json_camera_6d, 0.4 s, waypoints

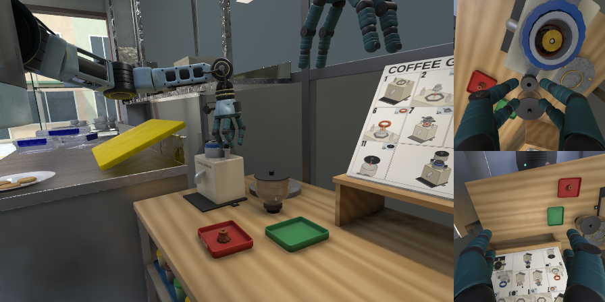R 171 -147 380, 6 98 18, -36 -15 92, 112, tips 19 -66 131, 19 66 131, -19 66 131, -19 -66 131. L 13 -27 805, 13 98 13, 56 -18 81, 31, tips 18 23 131, 19 -24 131, -19 -23 131, -19 23 131. Base. Camera 324, -6 -98 -18
{"right": {"position": [0.171, -0.147, 0.380], "rotation": [-0.931, 0.120, -0.346, -0.361, -0.146, 0.921], "gripper": 0.112, "thumb": [0.019, -0.066, 0.131], "index": [0.019, 0.066, 0.131], "middle": [-0.019, 0.066, 0.131], "ring": [-0.019, -0.066, 0.131]}, "left": {"position": [0.013, -0.027, 0.805], "rotation": [-0.816, 0.028, 0.577, 0.563, -0.181, 0.806], "gripper": 0.031, "thumb": [0.018, 0.023, 0.131], "index": [0.019, -0.024, 0.131], "middle": [-0.019, -0.023, 0.131], "ring": [-0.019, 0.023, 0.131]}, "base": [0.000, 0.000, 0.000]}

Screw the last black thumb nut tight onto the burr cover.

{"right": {"position": [0.171, -0.147, 0.379], "rotation": [-0.931, 0.120, -0.346, -0.361, -0.146, 0.921], "gripper": 0.112, "thumb": [0.019, -0.066, 0.131], "index": [0.019, 0.066, 0.131], "middle": [-0.019, 0.066, 0.131], "ring": [-0.019, -0.066, 0.131]}, "left": {"position": [0.014, -0.030, 0.823], "rotation": [-0.888, 0.214, -0.407, -0.440, -0.137, 0.887], "gripper": 0.031, "thumb": [0.018, 0.024, 0.131], "index": [0.019, -0.024, 0.131], "middle": [-0.019, -0.024, 0.131], "ring": [-0.019, 0.024, 0.131]}, "base": [0.000, 0.000, 0.000]}
